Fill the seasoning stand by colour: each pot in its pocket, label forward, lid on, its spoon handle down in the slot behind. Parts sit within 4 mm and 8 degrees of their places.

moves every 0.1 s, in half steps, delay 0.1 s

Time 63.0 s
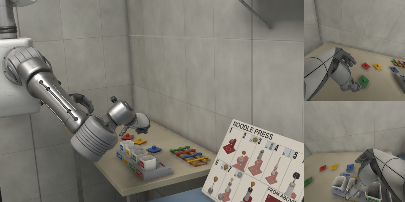C512 R476612642470568567591500541073t509490633i517612634m506547582r489543574e456578510 L408611739553570452433500426063t512489634i524409636m507410635r489409631e279554742

Rt500502501i499497501
R502502507500504500500t501507501i499492501
R510508522500510500500t502510501i500489501
R522518540499516502500t501510500i500489500
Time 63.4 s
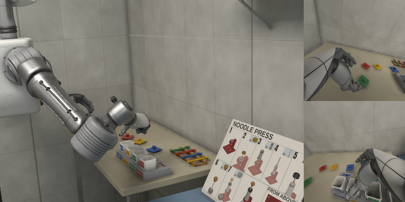C512 R477612642470568567591500540071t509491633i516609635m506547580r489543572e456579511 L408611739553570452433500426063t512489634i524409636m507410635r489409631e279554742

R533526558499522502500i500490500
R538534570502526501500i500490500
R539540574502530501500t500502498i500489500e488578599
R541542573499530502500t501505500i500489500e484570602
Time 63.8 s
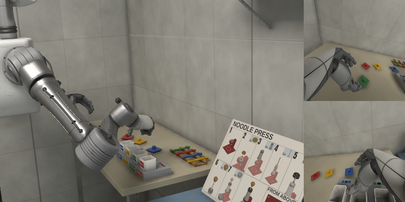C512 R485619656481568571597501524052t511502634i516592635m506547580r489543572e454596530 L408611739553570452433500426063t512489634i524409636m507410635r489409631e279554742

R541544573499530502500t501509500i500495500e479564606
R535546567502528501500t502510500i500495500e475554597
R529548557501524498500t502511500
R521544535500516500500t499500500i500498500
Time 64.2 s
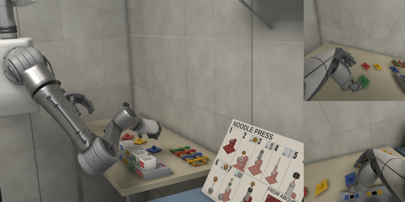C512 R493627670493567574600503506040t512510634i516585635m506547580r489543572e451605546 L408611739553570452433500426063t512489634i524409636m507410635r489409631e279554742

R508534515500508500500t500511499i501486498m500500498r500501498
R502522501t500498500i500499500m501500500r500501500
Rt500502500m500500501
Rt500501501m500500501r500500501
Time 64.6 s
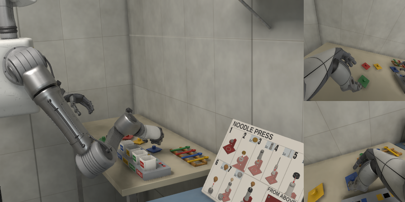C512 R496635675498568574600503499027t513518634i517576635m507547579r489544571e447610553 L408611739553570452433500426063t512489634i524409636m507410635r489409631e278554742

hold
Rt500501500i500499500
R499504502t500502500i500496500
R498514506t501505500i500492500
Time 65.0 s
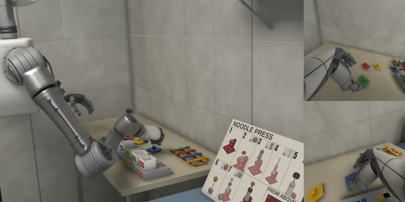C512 R496635675499568574600503499029t513519634i516581635m507547580r489544572e447610554 L408611739553570452433500426063t512489634i524409636m507410635r489409631e278554742

R499520510t502509500i500490500
R499522510501502498500t502510500i500489500
R500526508t502511500i501489500
R498532506t502511500i500494500e490508512
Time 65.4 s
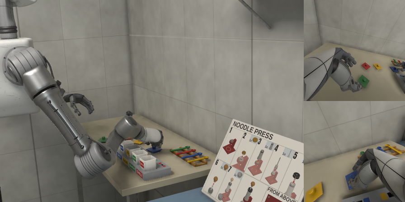C512 R496640678500567574600502498014t515528634i517569636m507547580r489544572e444612557 L408611739553570452433500426063t512489634i524409636m507410635r489409631e278554742

R499526502t501506500i500497500
Rt500503499i501494499r500500499
R499502498t500507497i502487496m500500497r500500497
Rt501513495i503482493
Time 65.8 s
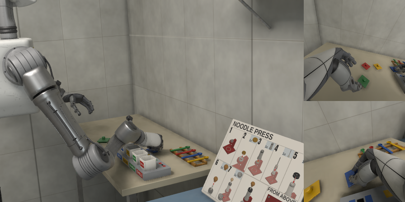C512 R496644679500567574600502498005t516535634i517564636m507547579r489544570e443613558 L408611739553570452433500426063t512489634i524409636m507410635r489409631e278554742

Rt501514496m500500496r500500497
R499500498t501515495i503484494m500500497r500500497
Rt501515496m500500497r500500497
R499488498t501515496m500500497r500500497
R497470497t501514495m500500497r500501497
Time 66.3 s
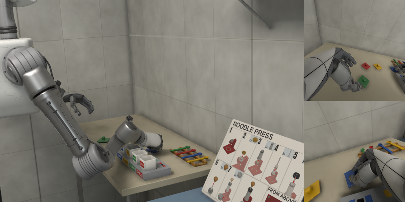C512 R496644679500567574600502498004t516535634i518563635m507547575r489544566e443613558 L408611739553570452433500426063t512489634i524409636m507410635r489409631e279554742

R490446493500502500500t501515495m500500497r500501497
R475430484500506500500t501515495m500500497r500501497e508492488
R454432474500510500500t501515495m500500497r500501497e490502485
R430446463500514500500t501515495m500500497e463518483
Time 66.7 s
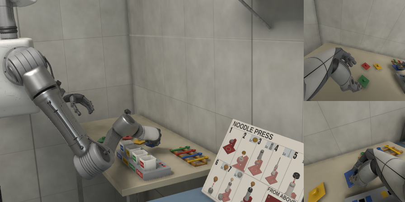C512 R493635677501568574600502496004t516535634i518563635m507547571r489545563e445612556 L408611739553570452433500426063t512489634i524409636m507410635r489409631e278554742

R417460455502516501500t501515495m500501498r500501498e444528484
R414466454502518501500t501515495m500501498e435530487
R415470456500518500500t502515495e435528493
R422474460500516500500t502515495e438524496
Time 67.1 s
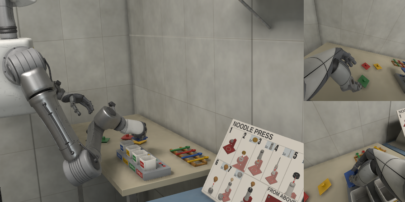C512 R478625668510567573599503485004t516535634i518563635m507548568r489546560e434617552 L407611739553570452433500426063t512489634i524409636m507410635r489409631e278554742

R444488471500512500500e451518496
R468506482e468510495
R486512492500502500500e485504495
R495506496e494502498
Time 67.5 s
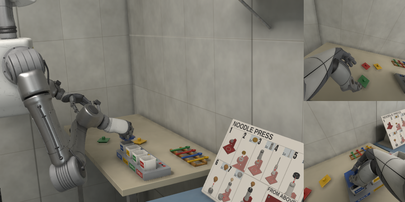C512 R466623662516567572597502476005t516535633i518563635m507548567r489546560e423621551 L407611739553570452433500426063t512489634i524409636m507410635r489409631e279554742

hold
hold
hold
R499502496501504504500
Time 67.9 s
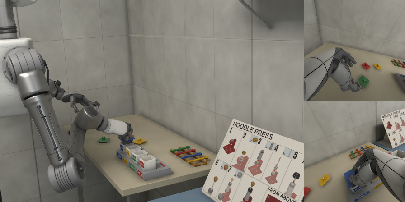C512 R465624662517567572597502476005t516535633i518563635m507548567r489546560e423621551 L408611739553570452433500426063t512489634i524409636m507410635r489409631e279554742

R497506495503508509500
R497508495503508509500
R499508498
R499508498
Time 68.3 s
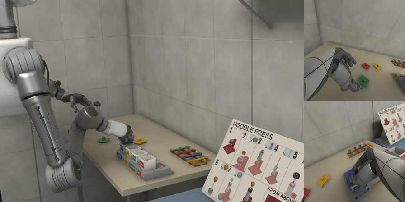C512 R465626662516567572595508471005t516535633i518563635m507548567r489546560e420622552 L408611739553570452433500426063t512489634i524409636m507410635r489409631e279554742

R499508496
R499506496
R499506498
R499506498
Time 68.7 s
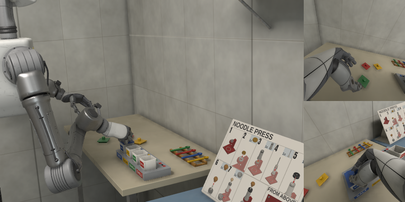C512 R465627662516567572595508471005t516535633i518563635m507548567r489546560e420622551 L408611739553570452433500426063t512489634i524409636m507410635r489409631e279554742

R499502498
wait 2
Rt502510497i500489496
Rt501503499i500497499
Rt500499500i500501500
hold
Ri500501500
Rt500499500i500501500
Rt500497500i500504500
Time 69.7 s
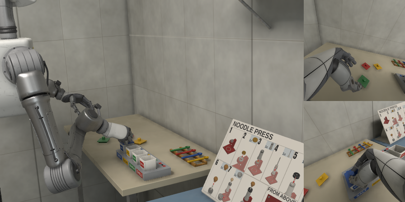C512 R465628662516567572596508471008t516532634i519564635m507548567r489546560e420622551 L408611739553570452433500426063t512489634i524409636m507410635r489409631e279554742

Rt499492500i499511500m500500502r500499504
Rt498487500i498517500m500498507r500497506
Rt497483500i497521500m500498508r500498508
Ri497520500m500499508r500499506
R501502498t499497500i497516499m500501506r500500505
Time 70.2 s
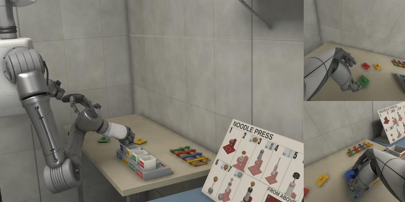C512 R465627662516567573596508471025t514520634i518576634m507546573r489544566e420622551 L407611739553570452433500426063t512489634i524409636m507410635r489409631e279554742

Rt500504501i497512500m500501504
Ri497507500r500500502
R501502498i497503501m500500501
R501500498t500506499i499496501
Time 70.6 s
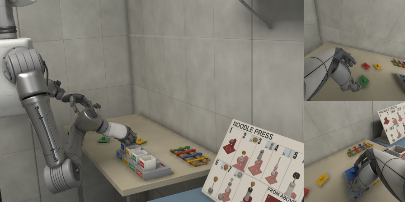C512 R465627662517567573596507471034t513518634i517589634m507547579r489544571e420622551 L407611739553570452433500426063t512489634i524409636m507410635r489409631e279555742

R501494498t500508498i500492500m500500498r500500498e510498503
R501484498t501507499i501492500m500500496r500500497
R500472500t500506499i501492499r500500497
R502468507500496500500t500505499i501492499m500500497r500500497
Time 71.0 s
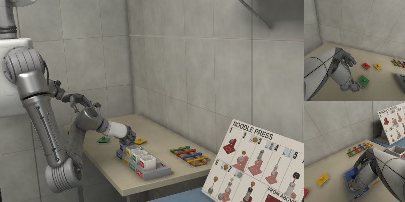C512 R465625662516567572595508471022t515526633i517581635m507547577r489544569e421622552 L408611739553570452433500426063t512489634i524409636m507410635r489409631e279554742

R504470520501492498500t499493501i500502501m500500504r500500503
R514486546501484498500i499505501e543490530
R523500569501476498500e558484538
R529508586501472498500r500500501e562478543
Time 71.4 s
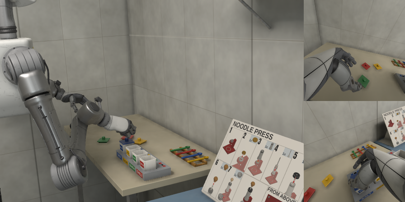C512 R467621669511567573598507480027t514521634i516581635m507547580r489544571e429620558 L407611739553570452433500426063t512489634i524409636m507410635r489409631e279555742

R528510590501470498500e562476545
R528514590501470496500e561474547
R528516588501470496500e559470549
R528518588501470498500e556468552
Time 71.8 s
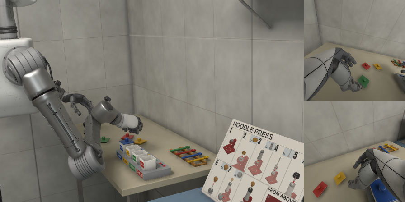C512 R473624689496567574600505501029t513520634i516582635m507547580r489544571e442614569 L408611739553570452433500426063t512489634i524409636m507410635r489409631e279554742

R527524585501470498500e549468552
R523532571501476498500e536474546
R518536553502482499500e520482537
R509534528502490499500e504494522
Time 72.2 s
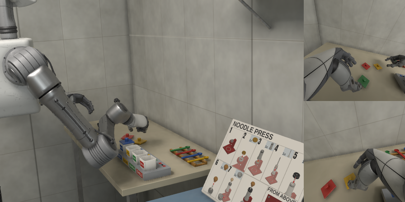C512 R477629705484567572598504519029t513520634i516582635m507547580r489544571e449610577 L408611739553570452433500426063t512489634i524409636m507410635r489409631e278554742

R502526509
R499514498
hold
R501500498
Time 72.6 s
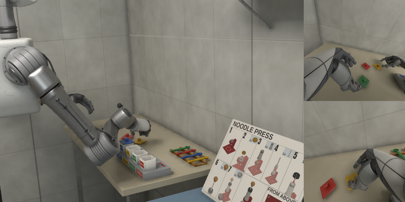C512 R478635709481567572597503523029t513520634i516582635m507547580r489544571e449609579 L408611739553570452433500426063t512489634i524409636m507410635r489409631e278554742

hold
R498500499t500503500i500498500
R496510505t501507500i500495500
R495524511t501510500i500491500
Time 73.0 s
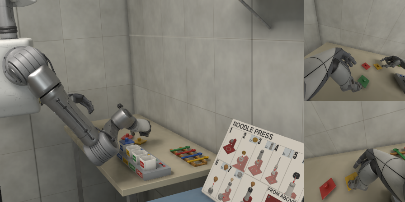C512 R478635709481567572597503523028t514520634i516581635m507547580r489544571e449609580 L408611739553570452433500426063t512489634i524409636m507410635r489409631e278554742

R496532513t502511500i500490500
R495532511t502511500i501489500
R497528503498500499500t502509500i501489500
R498520499t500503499i500496499m500500499
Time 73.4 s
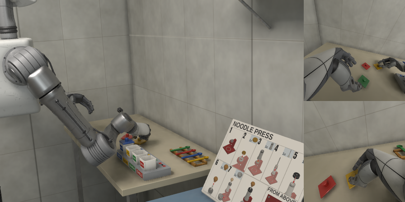C512 R478642712481567572597503523010t516533634i516570635m507547580r489544571e445611583 L408611739553570452433500426063t512489634i524409636m507410635r489409631e278554742

R499510498t501507497i501492497m500500497r500500498
Rt501513495i502487495m500500496r500500497
Rt501514495i502486495r500500497
Rt501513496m500500497r500500497
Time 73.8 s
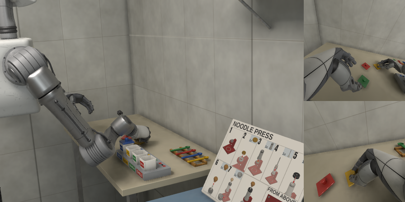C512 R477644712481567571597503524003t516537633i517565635m507547577r489544569e444612584 L408611739553570452433500426063t512489634i524409636m507410635r489409631e279554742

Rt501513496m500500497r500500497
Rt501513496m500500497r500500497
R501496496t500513496m500500497r500500497
R501480496500500500500t500513496m500500497r500501497e515492498
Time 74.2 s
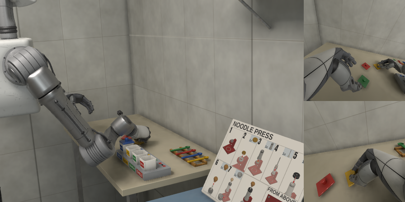C512 R477644712481567571597503524003t516537633i517565634m507548573r489544565e444611584 L408611739553570452433500426063t512489634i524409636m507410635r489409631e278555742

R499456496t500513496m500500497r500501497e523486494
R498428491t500513496m500500497r500501497e528482491
R497412482500504500500t500513496m500500497r500501498e531482488
R497406468500506500500t500513496m500501497e528484481
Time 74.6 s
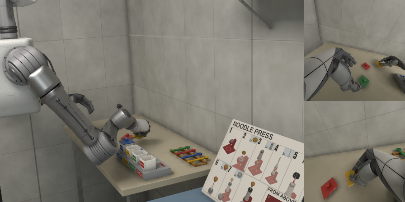C512 R478634711481567572597503523003t516537633i517565634m507548570r489545561e448609582 L408611739553570452433500426063t512489634i524409636m507410635r489409631e278554742

R495412453500508500500t500513496r500502499e521490473
R493428431500514500500t500513496e506502458
R490450414500518500500t500513496e489512445
R490474401500520500500t500513496e476520434
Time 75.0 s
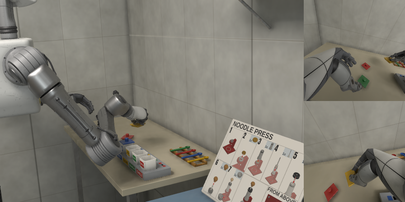C512 R477617700487567573599503514004t516537633i517565634m507549567r489547560e452608576 L408611739553570452433500426063t512489634i524409636m507410635r489409631e278554742

R491490395500520500500t500513496e465522429
R491498395500522500500t500513496e459522427
R489500397500522500500t500513496e457518427
R489502395500522500500t500513496e455516426
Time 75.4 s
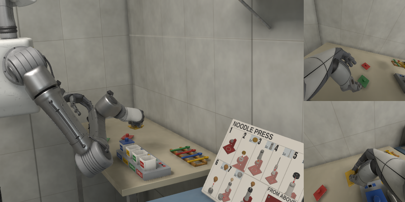C512 R475615675500567574600502497004t516537633i517565634m507549567r489547560e443613557 L408611739553570452433500426063t512489634i524409636m507410635r489409631e278554742

R491504395500522500500t500513496e453514426
R489504395500522500500t500513496e449510425
R490508399500522500500t500513496e448504428
R491522412500518500500t500513496e447502432
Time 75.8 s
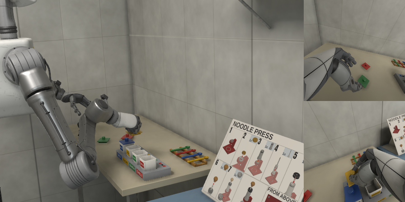C512 R474616654512567573598503481004t516537633i517565634m507549567r489547560e432615541 L408611739553570452433500426063t512489634i524409636m507410635r489409631e279554742

R493536433500514500500t500513496e450500443
R497538460t500513496e465500464
R499530483500504500500t500513496e480502484
R499518496t500513496
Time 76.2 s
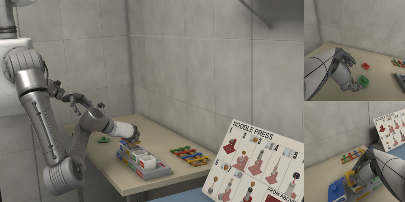C512 R473623644517567572597503475004t516537633i517565634m507549567r489547560e425615532 L408611739553570452433500426063t512489634i524409636m507410635r489409631e279554742

Rt500513496
Rt500513496
Rt500513496
Rt500513496
R499502498501498502500t499513496i502486496
R499506498503496505500t499513496
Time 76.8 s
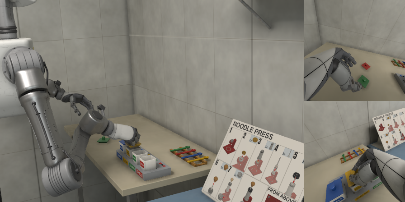C512 R473624644517567572597503475004t516537633i517565634m507549567r489547560e424615532 L408611739553570452433500426063t512489634i524409636m507410635r489409631e279554742

R499508496t499513496
R499508496t500513496
R499508498t499513496
R499506498t499513496
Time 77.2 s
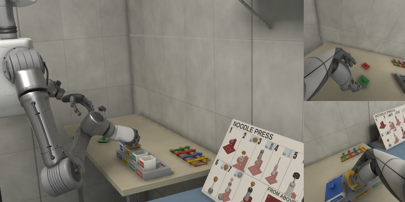C512 R473626644514567573597505476004t516537633i517565635m507549567r489547560e424615531 L408611739553570452433500426063t512489634i524409636m507410635r489409631e279554742

R499506498t499513496
R501506498t499513496
R501504498t499513496
R499502498t499514495
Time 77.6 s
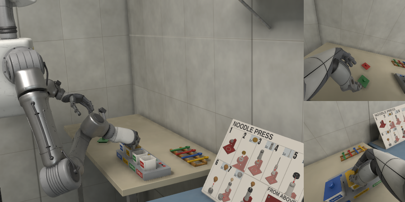C512 R473627644514567573597505476004t516536634i517564635m507549567r489547560e423615531 L408611739553570452433500426063t512489634i524409636m507410635r489409631e279554742

Rt499514495i502488495
R499502498500500500500t499514495
Rt499514495
Rt500510497i502491497
Rt500503499i501497499
Rt500499500i499500500
Ri499500500
Rt500499500i500501500
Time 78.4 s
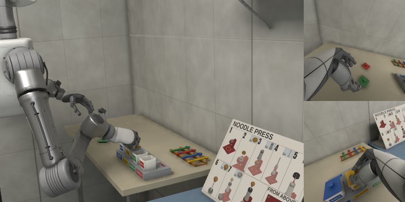C512 R473628645515567573597505476006t516535634i517565634m507549567r489547560e423615531 L408611739553570452433500426063t512489634i524409636m507410635r489409631e279554742

Rt500499500i500501500
Rt500497500i500504500
Rt498491500i499509500m500500502r500498504
Rt498485501i499516501m500498508r500499505
Rt497482501i499519501m500498508r500499506
Rt497484500i499517501m499499508r500499506
